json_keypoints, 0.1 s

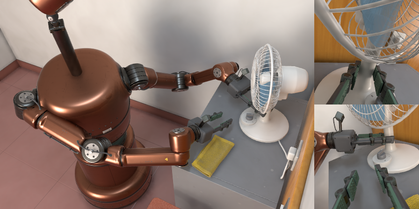R 428 561 871, -39 87 -31, 91 41 0, 44. L 451 741 887, 91 35 -21, 35 -94 0, 33. Camera 1184 143 1839, -69 13 -71, 27 96 -9
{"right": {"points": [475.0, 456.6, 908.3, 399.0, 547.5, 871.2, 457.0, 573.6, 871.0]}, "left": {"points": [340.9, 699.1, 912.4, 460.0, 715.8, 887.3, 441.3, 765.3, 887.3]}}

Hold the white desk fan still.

{"right": {"points": [474.0, 455.0, 909.6, 398.2, 546.0, 872.6, 456.2, 572.1, 872.5]}, "left": {"points": [328.8, 660.6, 920.6, 442.7, 691.7, 897.3, 435.8, 710.5, 897.3]}}
